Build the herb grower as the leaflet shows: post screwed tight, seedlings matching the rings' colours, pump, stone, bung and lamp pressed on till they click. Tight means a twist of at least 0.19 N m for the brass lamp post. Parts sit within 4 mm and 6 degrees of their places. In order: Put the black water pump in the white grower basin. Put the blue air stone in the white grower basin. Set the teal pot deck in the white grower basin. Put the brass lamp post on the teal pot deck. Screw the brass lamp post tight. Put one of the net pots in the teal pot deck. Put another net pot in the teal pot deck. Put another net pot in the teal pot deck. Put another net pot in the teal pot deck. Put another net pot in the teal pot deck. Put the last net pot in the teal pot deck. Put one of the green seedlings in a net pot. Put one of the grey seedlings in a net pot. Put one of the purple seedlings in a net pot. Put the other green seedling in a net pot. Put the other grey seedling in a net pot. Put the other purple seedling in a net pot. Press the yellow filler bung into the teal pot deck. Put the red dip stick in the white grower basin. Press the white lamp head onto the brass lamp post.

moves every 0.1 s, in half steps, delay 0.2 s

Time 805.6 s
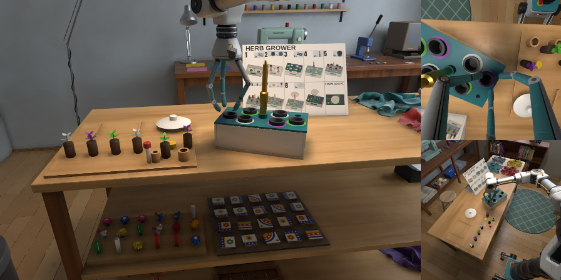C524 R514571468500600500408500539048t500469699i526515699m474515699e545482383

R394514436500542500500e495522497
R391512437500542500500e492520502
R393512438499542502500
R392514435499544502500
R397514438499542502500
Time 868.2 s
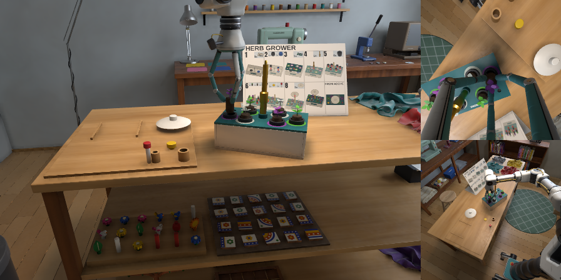C524 R518566471500600500469500595023t500483699i516509699m485509699e545481383

R497536498
R497528498
R497516498
R499504497
hold
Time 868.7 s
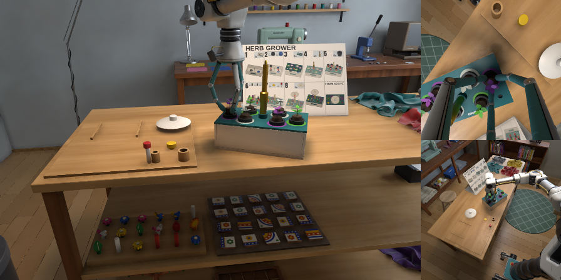C524 R518574471500600500469500595023t500483699i516509699m485509699e543484384

hold
Rt500501499i497499499m502498499
Rt500499500i499500500m499500500
Ri501501500
Rt500499500i502501500m498501500
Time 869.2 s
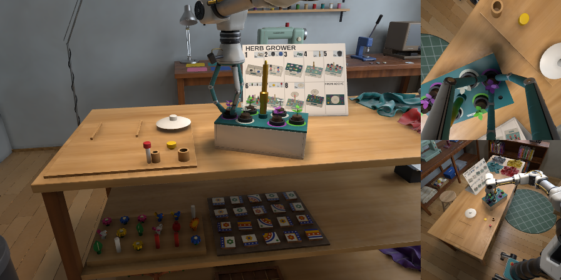C524 R518575471500600500469500595023t500482698i517509699m486509699e543484384

Rt500498500i502501500m498502500
Rt500497500i503502500m497502500
Rt500492501i509505501m490506501
Rt500492501i510506501m489506501
Ri509506501m490505501
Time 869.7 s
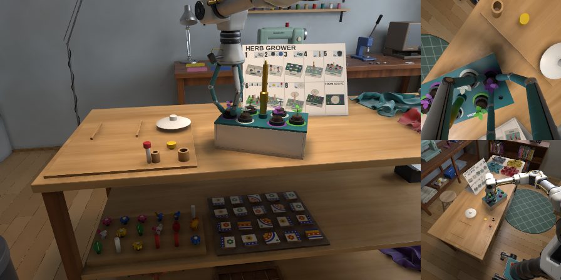C524 R518575471500600500469500595028t500479699i518510698m483510698e543484384

Ri501501500m498501500
R498486496500498500500t500499500i498499500m501499500
R498468496500496500500
R497440498500490500500e508476498
R497412498500484500500e511466497
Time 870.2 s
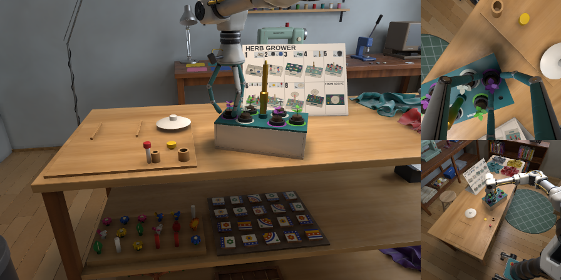C524 R518575471500600500469500595048t500471700i527516699m473516699e543484384

R487402495500476500500e512460500
R469410489500474500500e508472498
R442438480500472500500e502482504
R412472472500470500500
R391506465500468500500
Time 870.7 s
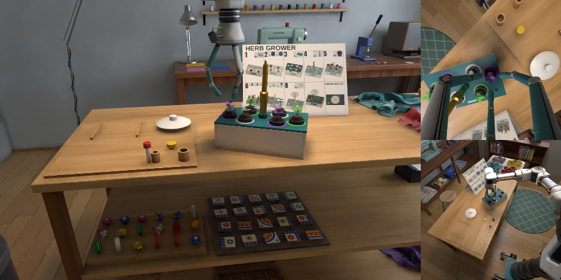C524 R517559471500600500457500590047t500471700i526515699m474515699e546478383

R381534462499468502500
R386558462499468502500
R394576464499468502500
R399586467500468500500
R403592467500468500500
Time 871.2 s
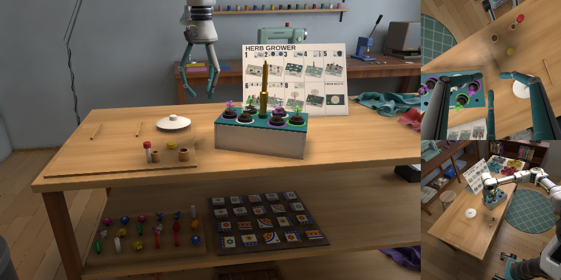C524 R496561464500600500438500579047t500471700i526515699m474515699e543480386

R410594471500470500500
R423592474500472500500
R442584480500480500500e470538513
R466566487e480526507
R485544494502496501500
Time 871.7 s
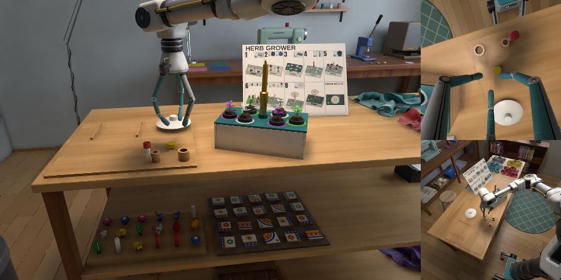C524 R476580458500600499422500562047t500471700i526515699m474515699e535491390

hold
hold
hold
hold
R498510496
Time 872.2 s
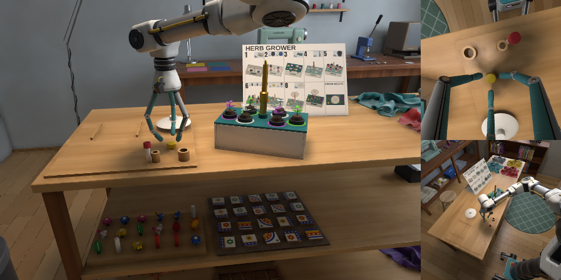C524 R472590457500600500419500558047t500471700i526515699m474515699e532494391

R499520495
R499530495
R500526496
R499518497
R498508496
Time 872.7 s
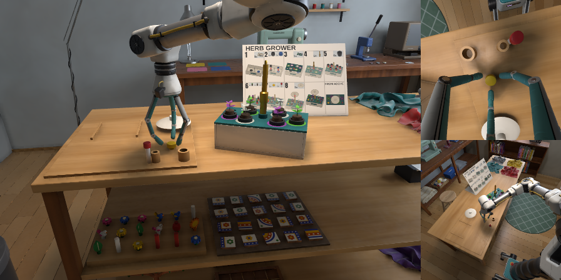C524 R472594457500600500419500558047t500471700i526515699m474515699e532496391

hold
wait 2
R498500499t500506500i496497500m505497500
R497502501t500511500i491494500m509494500
Rt500503499i496498499m504498499
Rt500513496i483490495m517490495
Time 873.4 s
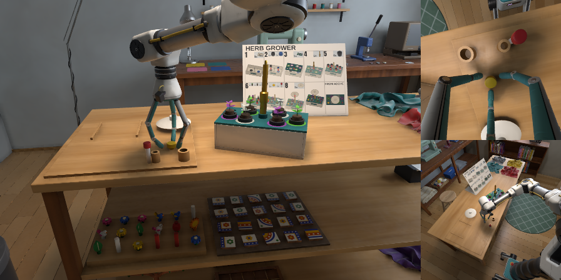C524 R472596456500600500419500558044t500472700i525514699m475514699e531497391

Rt500503500i498499500m503498500
Rt500498501i502501501m499501501
Rt500510497i486492495m514492495
Rt500524491i469483486m530482486
Rt500526489i467481484m533481483
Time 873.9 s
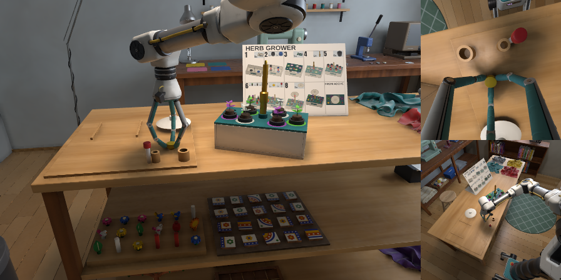C524 R472596457500600500419500558027t500480699i517510699m483510699e531497391

Rt500526490m533481484
Ri467480484m533480483
R498494499t500525490i466479483m534479483
R499478497t500526490i465479482m534478482
R501454498m535478482
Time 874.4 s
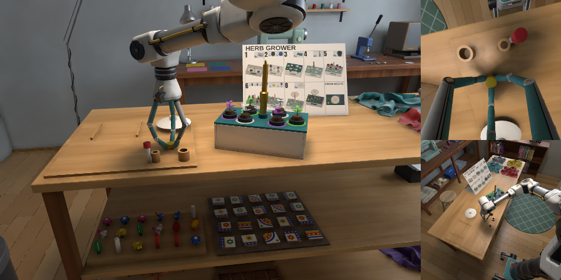C524 R472596457500600500419500558022t500483697i515509698m485510698e531497391

R512422495t500527489i464478481m536477481
R527400490t500528489m537477480
R554394483i463477480
R580406472
R606428469
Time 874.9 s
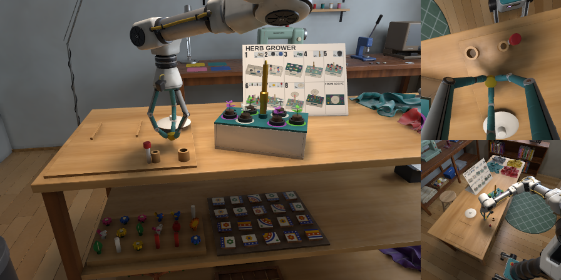C524 R474586456500600500419499558022t500483697i515509698m485510698e535493390

R620448463e570442430
R628462463
R630468462
R629470461
R629470461498500499500
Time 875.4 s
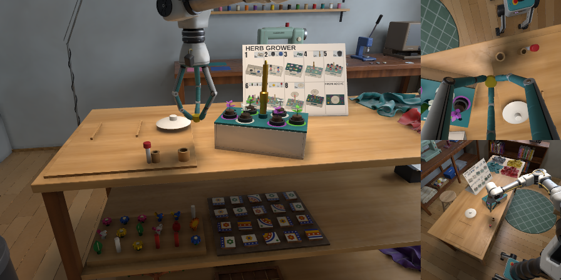C524 R495571450499600500419499558022t500483697i515509698m485510698e549481377

R630470462
R629470464
R632470472
R631468481
R631468501
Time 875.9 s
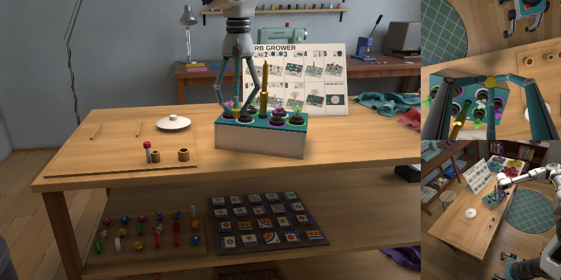C524 R523565443499600500419500558022t500483697i515509698m485510698e559471360

R628468523
R619470550
R609470572501500498500
R593474591e468526579
R579482603e454530603
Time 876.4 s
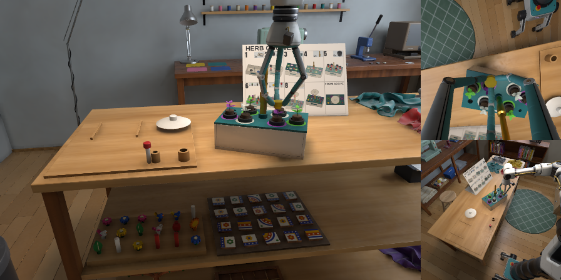C524 R551559444499600500419500558022t500483697i515509698m485509698e562467355

R566504602
R553530593
R536564565m537476480
R522586538
R510582515
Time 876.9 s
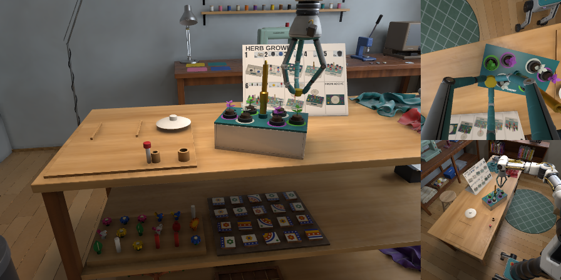C524 R569559465499600499419499558022t500483697i515509698m485509698e552473374

R502562504
R498532496
R496514495
hold
hold
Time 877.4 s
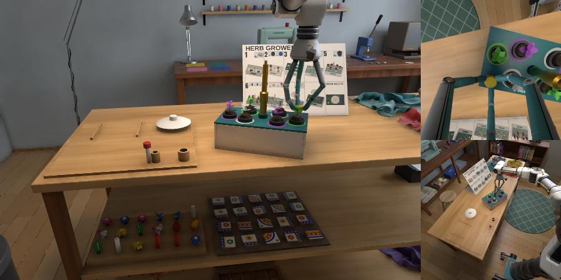C524 R572574471500600500419500558022t500483697i515509698m485509698e545480384

hold
hold
hold
R496494495
hold
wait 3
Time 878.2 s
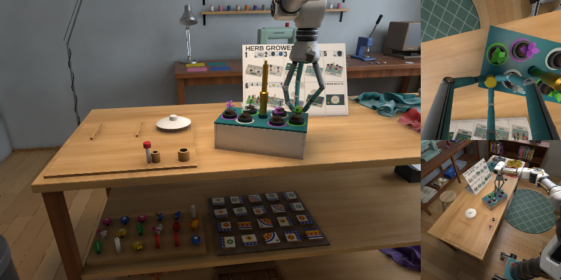C524 R572574471500600500419500558022t500483697i515509698m485509698e545481383

R496500495
R497504494
R496510495
R498510496
R498510496
R499510495t500527490i463476479m537475479
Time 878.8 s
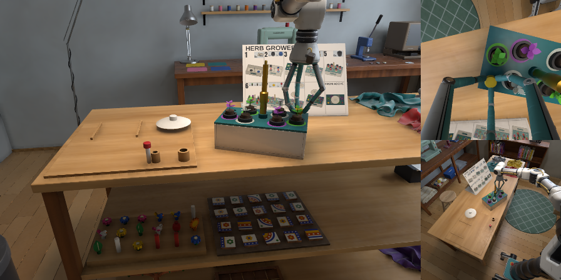C524 R572576470500600500419500558022t500483697i515509698m485509698e545481383

R499514495
R499516495
R499520495
R499522495
R499526495
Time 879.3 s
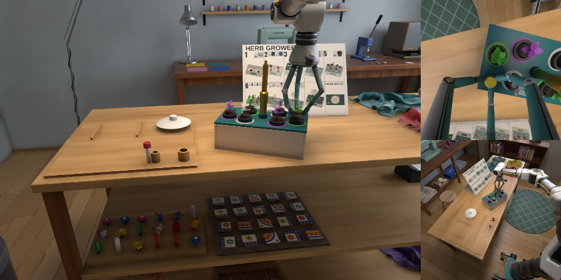C524 R572577470500600500419500558022t500482697i515509697m485509698e544482384

R499528495t500530488i464479482m537478481
R499532495
R499532495
R499536495
R499540495
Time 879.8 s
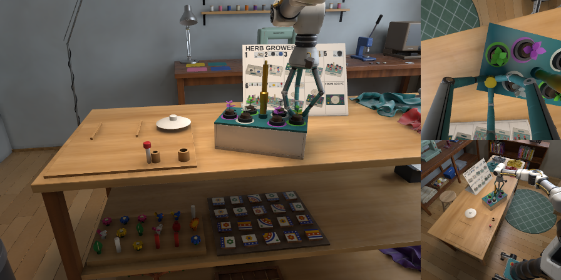C524 R572578470500600501419500559022t500482697i514509697m485509697e543483385

R502502501500500500500
hold
hold
hold
hold
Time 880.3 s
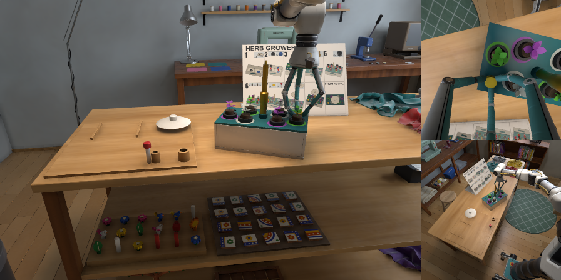C524 R572578471500600501419499559022t500483697i515509697m486509697e543483385

hold
R499496497
R499490497
Rt500529489i462478481
hold
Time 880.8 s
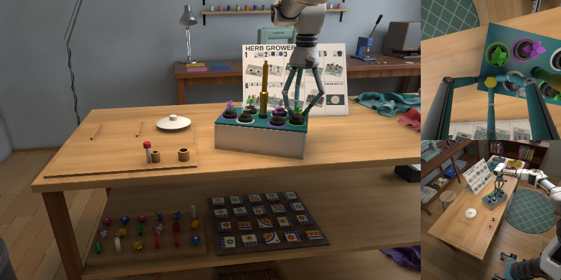C524 R572578471500600501419499559022t500483697i515509697m486509698e543483384

hold
R496494495
R496494495500500500500
hold
hold
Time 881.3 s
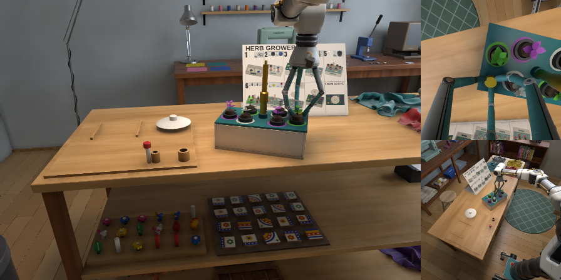C524 R572578471500600501419499559022t500483697i515509697m485509698e544483383

R496496495
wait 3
Rt500520493i473484488m527483488
Rt500506498i492495497m508495497
Rt500499500i501500500m499500500
Rt500499500i501501500m499501500
Rt500499500i501501500m499501500
Rt500498500i501501500m499501500
Rt500497500i502501500m498501500
Rt500498500m498501500
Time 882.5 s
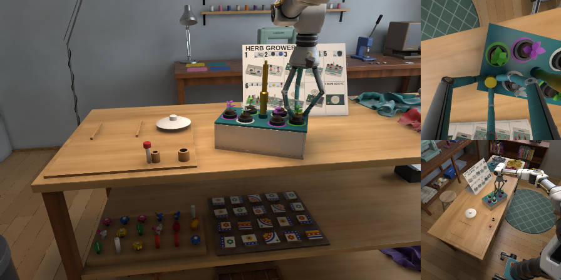C524 R572578471500600501419499559029t500479697i517511698m482511698e544483383

Rt500500499m498501500
Rt500501500m498501500
R498490496
R498472499
R500448500t500499500i502501500m499501500
R498420496t500497501i503501501m498501501
R492402486t500496501i504501501m497501501
R480406463t500496502i503501501
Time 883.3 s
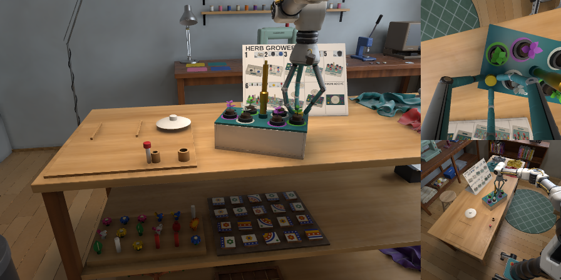C524 R572575471500600501419499559033t500478697i519512698m480513698e545481383

R464426438i502501501
R446456413
R430482397
R415498396
R402504402
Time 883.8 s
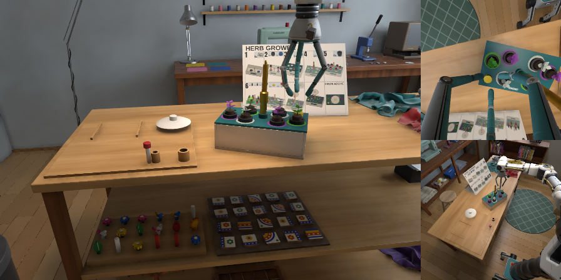C524 R568558463500600501419500559041t500473700i523513699m477514699e554474370

R390506418
R381508434
R373508452
R368508468
R365508478
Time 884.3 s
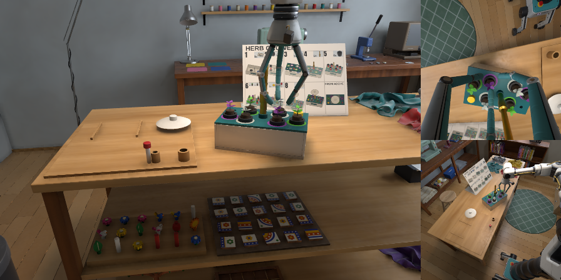C524 R547559444501600501419500559041t500473700i523514700m477514699e562467354

R364508484e487520534
R363508486e483524541
R364506488e479526548
R364506488
R364506488500498500500
